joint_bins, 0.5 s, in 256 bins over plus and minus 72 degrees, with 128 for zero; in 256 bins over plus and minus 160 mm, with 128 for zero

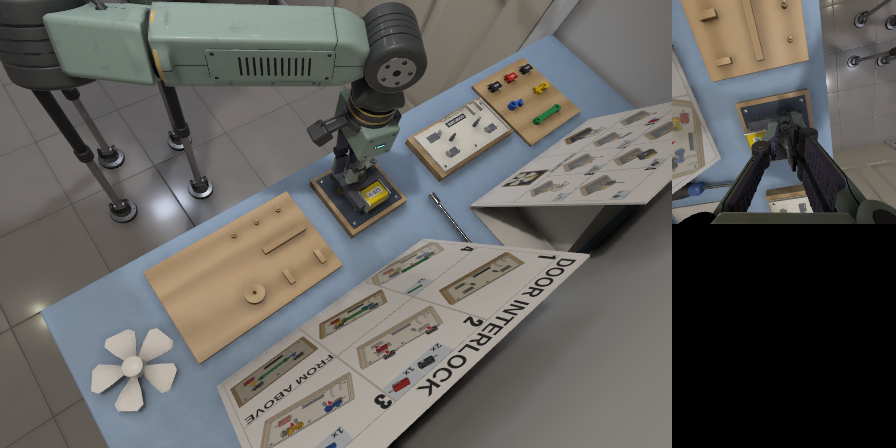R joints 3 115 -94 74 -65 93 161, 703 347 93, 0 0 -100, -100 0 0, 12. Torso joints 591. Camera 979 96 642, -32 31 -90, 42 89 16

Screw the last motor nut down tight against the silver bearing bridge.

129 121 137 129 120 134 33 26 128
